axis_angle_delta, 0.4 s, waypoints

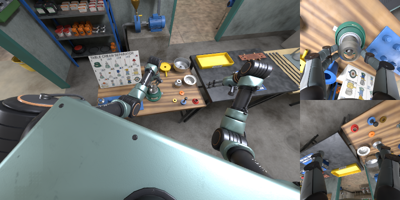R 608 -262 306, 27 3 -96, -9 100 0, 126, tips 0 -75 146, 12 74 147, -12 74 147. L 574 172 164, 1 -1 -100, -87 50 -1, 52, tips 0 35 145, 12 -35 147, -12 -35 147. Base. Camera 114 23 843, 42 17 -89, 37 -93 0

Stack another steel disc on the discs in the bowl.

right position: 0.0 0.0 0.0; middle: 0.0 0.0 0.0
left position: 0.0 0.1 -0.6; rotation: -0.98 -0.08 0.16 0.1; gripper: 3.8; thumb: 0.0 -1.1 -0.2; index: 0.0 0.8 -0.1; middle: 0.0 0.8 -0.1
base: 0.0 0.0 0.0
